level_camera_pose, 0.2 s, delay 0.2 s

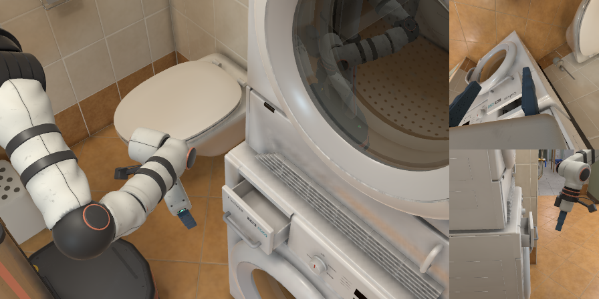R -137 918 651, 11 96 24, -41 -17 90, 96. Camera 1776, -2 77 64, 100 2 0
R466730413511596524459483590096

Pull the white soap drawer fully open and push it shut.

R475739414536579550491449586096
